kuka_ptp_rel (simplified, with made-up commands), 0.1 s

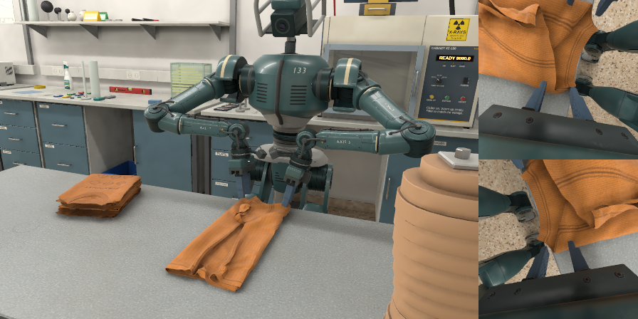R joints 62 36 -97 131 50 -79 11, 279 -62 836, 10 16 -98, 99 -5 9, 38. L joints 61 45 -95 133 52 -74 2, 288 89 839, 10 -21 -97, -100 -2 -9, 44. Torso joints 413. Base. Camera 1336 345 1302, -89 -36 -29, -38 92 2

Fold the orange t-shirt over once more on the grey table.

R: PTP_REL {A1 -0.47, A2 -0.27, A3 -0.34, A4 -0.61, A5 -0.65, A6 0.24, A7 0.00}
L: PTP_REL {A1 -0.63, A2 -0.19, A3 -0.40, A4 -0.76, A5 -0.82, A6 0.59, A7 -0.19}
